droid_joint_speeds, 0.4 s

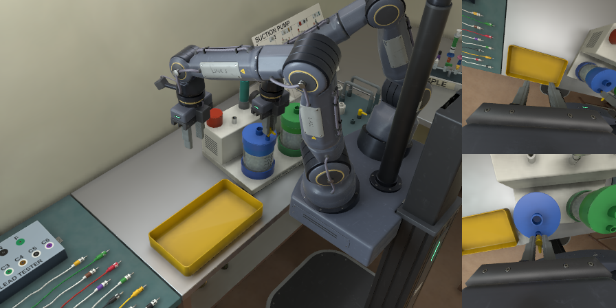R joints -75 47 -34 100 13 54 44, 322 105 215, 0 0 -100, -10 -99 0, 13. L joints 47 0 30 103 -20 73 -2, 350 378 323, -1 0 -100, 17 -99 0, 39. Torso joints 579. Base. Camera -383 999 1121, 52 -54 -66, -72 -70 0

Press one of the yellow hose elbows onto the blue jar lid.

[0.03, 0.02, 0.01, 0.02, 0.01, -0.04, -0.02, 1.00, 0.00, 0.00, 0.00, 0.00, 0.00, 0.00, 0.00, 0.65, 0.001, 0.000, 0.000, 0.000]
